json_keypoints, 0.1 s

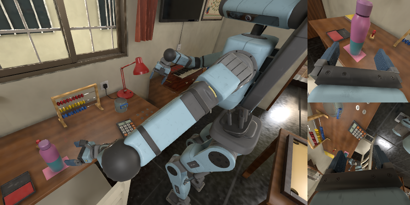R 468 133 400, 24 25 -94, -78 -52 -34, 74. L 495 715 145, 71 68 -18, 70 -72 0, 94. Camera -44 781 813, 50 -63 -59, -73 -67 10
{"right": {"points": [439.4, 103.0, 512.7, 504.7, 157.1, 415.7, 431.3, 107.9, 384.2]}, "left": {"points": [410.3, 633.3, 166.0, 534.9, 674.4, 145.0, 455.6, 756.3, 144.8]}}

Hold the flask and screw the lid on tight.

{"right": {"points": [439.5, 103.1, 512.9, 504.8, 157.2, 415.9, 431.4, 107.9, 384.4]}, "left": {"points": [406.1, 629.9, 171.6, 530.7, 671.0, 151.0, 451.5, 753.0, 150.7]}}
